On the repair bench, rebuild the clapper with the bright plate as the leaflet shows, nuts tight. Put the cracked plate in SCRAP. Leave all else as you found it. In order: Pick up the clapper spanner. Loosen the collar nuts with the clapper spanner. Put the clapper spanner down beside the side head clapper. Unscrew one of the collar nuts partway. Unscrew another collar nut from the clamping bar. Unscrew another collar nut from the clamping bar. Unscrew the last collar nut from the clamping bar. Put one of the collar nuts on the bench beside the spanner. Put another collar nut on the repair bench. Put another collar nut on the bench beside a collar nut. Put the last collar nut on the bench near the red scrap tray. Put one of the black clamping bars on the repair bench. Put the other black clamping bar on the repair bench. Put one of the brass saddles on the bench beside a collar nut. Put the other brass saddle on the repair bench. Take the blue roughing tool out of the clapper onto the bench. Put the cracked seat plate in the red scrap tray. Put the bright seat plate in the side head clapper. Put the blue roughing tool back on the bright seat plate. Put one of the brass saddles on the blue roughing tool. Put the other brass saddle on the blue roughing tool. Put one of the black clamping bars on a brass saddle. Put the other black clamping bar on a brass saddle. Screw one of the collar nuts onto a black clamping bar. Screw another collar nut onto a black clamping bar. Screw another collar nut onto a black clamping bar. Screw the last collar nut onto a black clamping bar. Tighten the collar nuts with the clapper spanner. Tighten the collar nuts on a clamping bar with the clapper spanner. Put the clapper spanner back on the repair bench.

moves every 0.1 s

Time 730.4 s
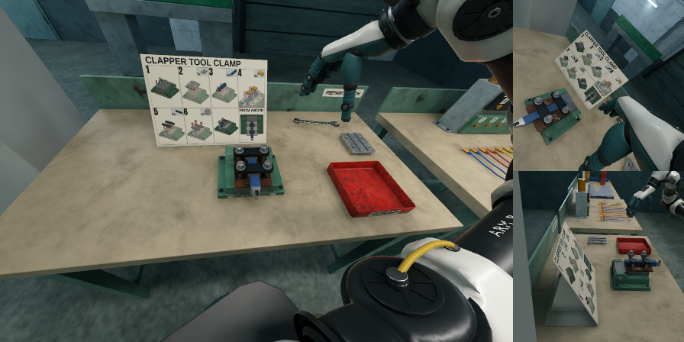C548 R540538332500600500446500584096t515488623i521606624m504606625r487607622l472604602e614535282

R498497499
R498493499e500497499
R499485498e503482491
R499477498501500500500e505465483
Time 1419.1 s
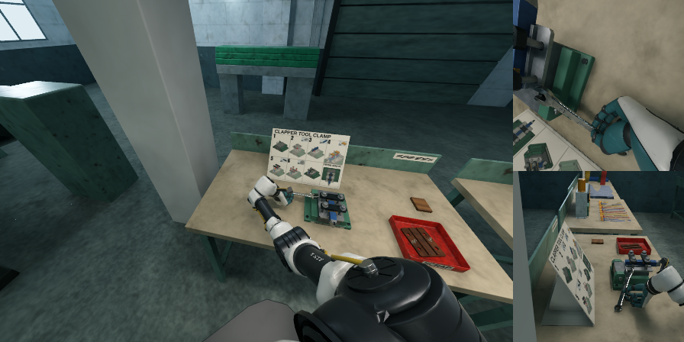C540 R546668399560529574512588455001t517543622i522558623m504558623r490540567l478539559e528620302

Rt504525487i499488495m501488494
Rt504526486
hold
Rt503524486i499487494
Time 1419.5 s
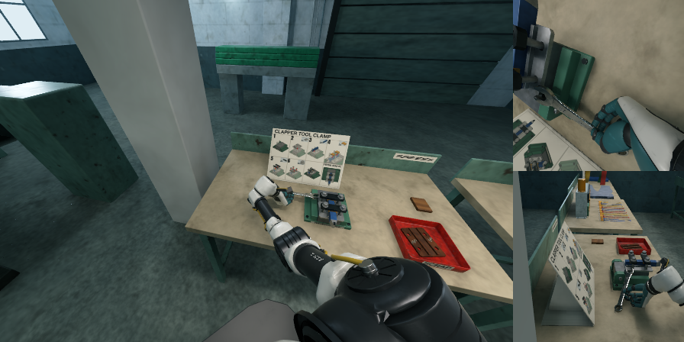C540 R546668399560529574512588455000t518545622i523559624m506559624r490540567l478539559e528620302

hold
Rm499487493
hold
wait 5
R500495498
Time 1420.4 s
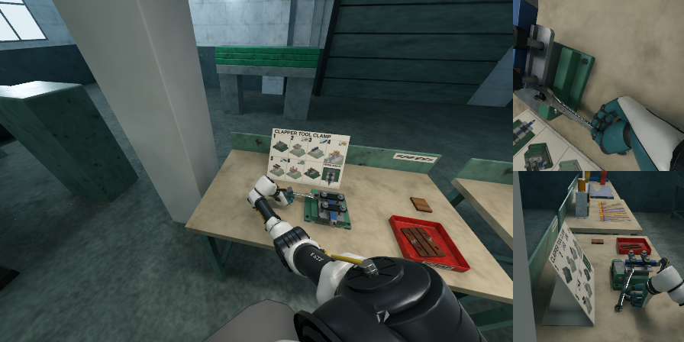C540 R546668399560529574512588455000t518545621i525559624m505559623r490540567l478539559e528620302

R500491498
R500483498
R500476499
R499467499
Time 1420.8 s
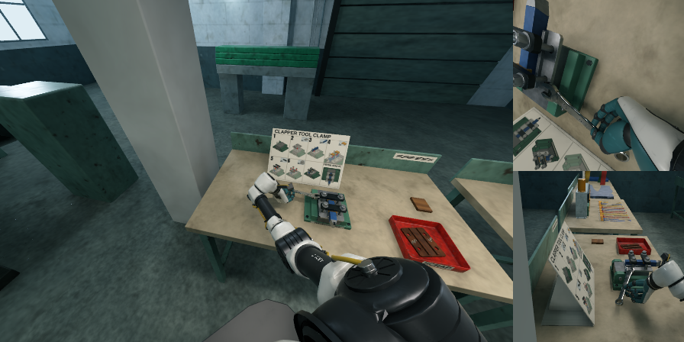C540 R546662399560530574512588455000t520545621i525560624m505557623r490540567l478539559e529621301

R499463499501500500500
R499468499
R500477498
R500486498
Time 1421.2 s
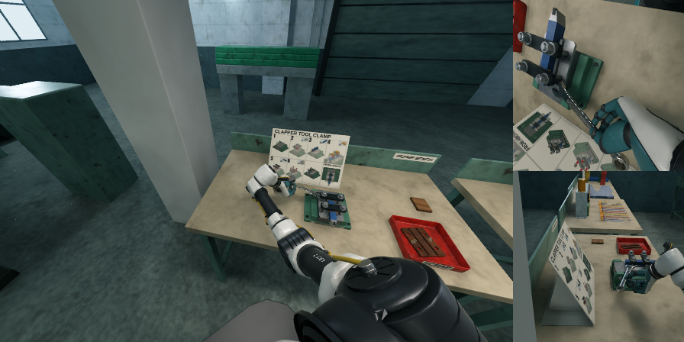C540 R546651399560529575512589456000t522545621i525561624m505555621r490540567l478539559e531621301

R500492499
hold
Ri498488496m500491495
Rt498523487
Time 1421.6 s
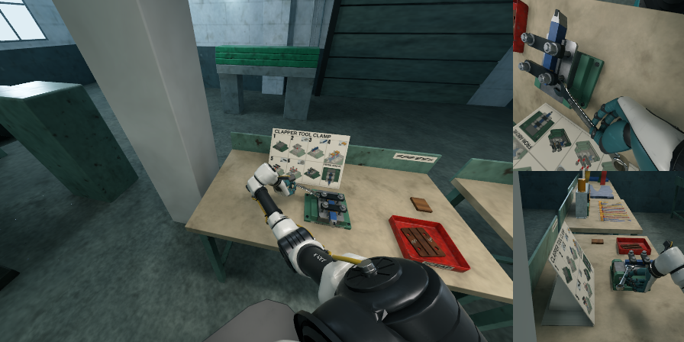C540 R546650399560529575512589456000t522545621i525562624m504554621r490540567l478539559e531621302

Rm501491494
hold
R500494497500498500500
R500487495501496501500
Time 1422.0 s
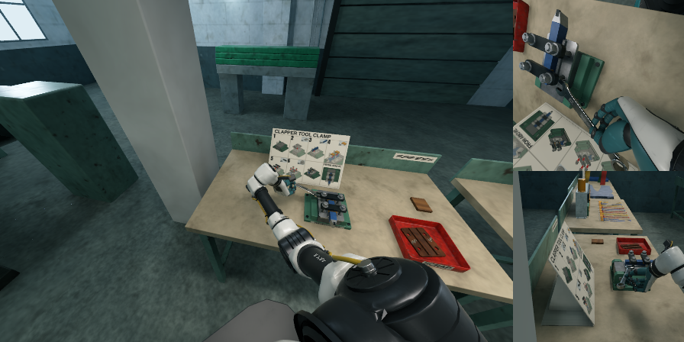C540 R546650399559529576513589456000t523545621i525562624m506554621r490540567l478539559e531621301

R502478492503493503500
R503468489505489505500
R504461486506486506500
R504455485506484506500
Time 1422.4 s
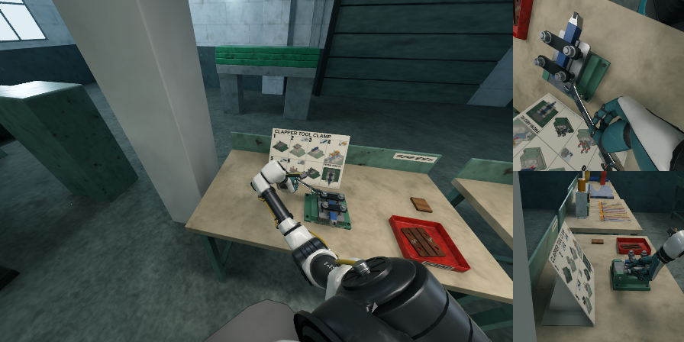C540 R547638395544528585512592464000t525547620i525564625m506551619r490540567l478539559e541625296

R504455486506484506500
R503455487506484506500
R502461488505486505500
R501471490504489503500i499488496m500496497
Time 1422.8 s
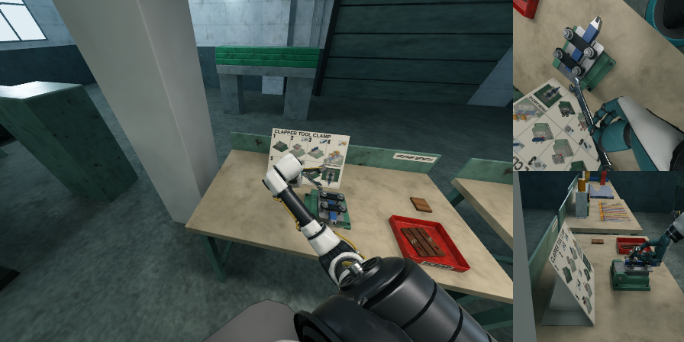C540 R547622391524524594511596473000t527547620i525565625m506549617r490540567l478539559e560623293

R501482494502494502500t492519489
R500491498501497501500i498487496
Rm499496497
hold
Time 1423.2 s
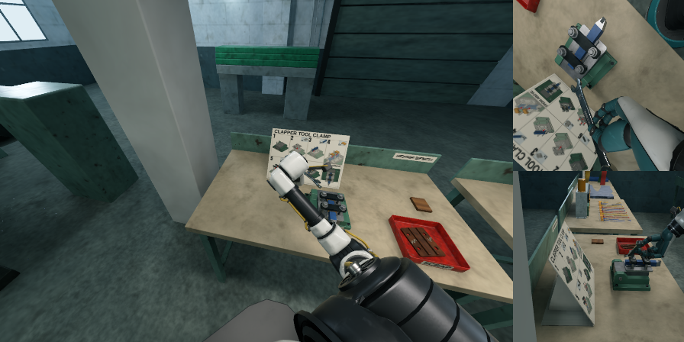C540 R547619390519523595510596475000t527548620i525566625m506549617r490540567l478539559e567621293

R499498499
B500500499
B498502489
B496504473
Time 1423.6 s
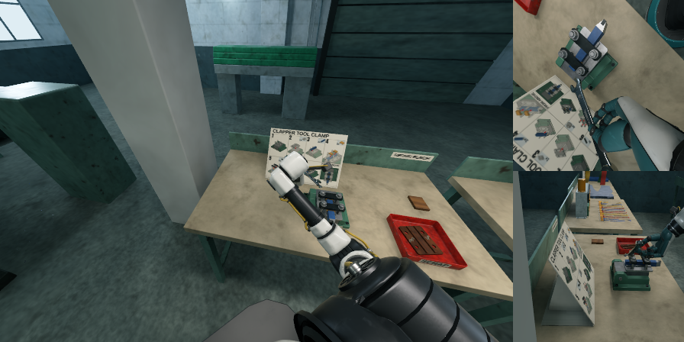C540 R547620390520523595510596474000t527548620i525566625m506549617r490540567l478539559e566621293

B494506459
B493506457
B494505468
hold
